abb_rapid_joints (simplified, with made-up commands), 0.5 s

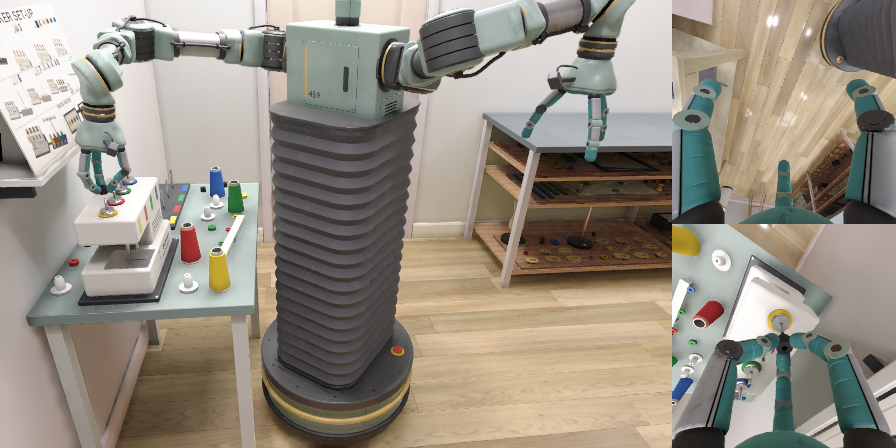R joints 98 36 -103 81 120 -100 126, 596 -264 279, 9 -11 -99, 63 -77 14, 14, tips 0 -14 146, 13 8 146, -13 7 147. L joints 106 24 65 110 25 127 85, 164 587 440, 0 0 -100, 0 -100 0, 142, tips 0 82 147, 71 -41 147, -71 -41 147. Torso joints 407. Base. Camera 1150 662 698, -76 -46 -46, -53 85 3
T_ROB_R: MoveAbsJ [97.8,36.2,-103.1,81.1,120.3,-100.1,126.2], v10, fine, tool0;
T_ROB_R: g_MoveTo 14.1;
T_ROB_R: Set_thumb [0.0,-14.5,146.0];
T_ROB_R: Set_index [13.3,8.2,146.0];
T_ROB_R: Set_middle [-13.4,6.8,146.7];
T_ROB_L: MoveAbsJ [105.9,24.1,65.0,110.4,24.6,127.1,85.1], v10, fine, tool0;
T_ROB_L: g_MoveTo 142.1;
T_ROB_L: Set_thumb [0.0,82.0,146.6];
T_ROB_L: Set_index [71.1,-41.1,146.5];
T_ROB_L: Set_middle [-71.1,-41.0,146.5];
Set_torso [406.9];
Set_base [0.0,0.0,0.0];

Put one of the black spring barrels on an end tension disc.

T_ROB_R: MoveAbsJ [96.5,35.9,-103.1,80.9,118.8,-98.9,126.1], v30, fine, tool0;
T_ROB_R: g_MoveTo 0.2;
T_ROB_R: Set_thumb [0.0,-6.6,142.1];
T_ROB_R: Set_index [4.3,2.2,141.0];
T_ROB_R: Set_middle [-1.4,-0.2,140.8];
Set_base [-0.1,0.0,0.0];
